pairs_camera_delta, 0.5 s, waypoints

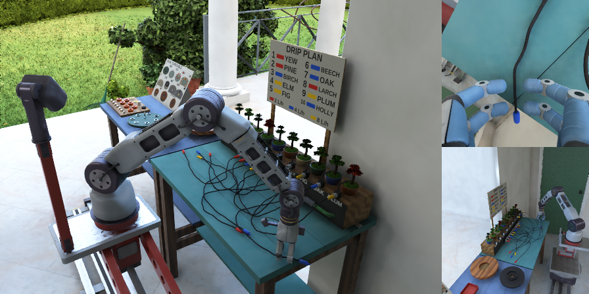R 221 371 1257, 0 89 45, 29 -43 85, 22, tips 18 -19 130, 18 19 130, -18 19 131, -18 -18 131. Base. Camera 915, 0 -89 -46

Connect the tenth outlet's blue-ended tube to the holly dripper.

position x=-5 y=+14 z=+9 rotation rx=+0.0 ry=+0.5 rz=+0.3 grip=-5 thumb thumb_x=+0 thumb_y=+4 thumb_z=+0 index index_x=+0 index_y=-3 index_z=+0 middle middle_x=+0 middle_y=-3 middle_z=+0 ring ring_x=+0 ring_y=+3 ring_z=+0 | base forward=+0 left=+0 turn_left=+0.0
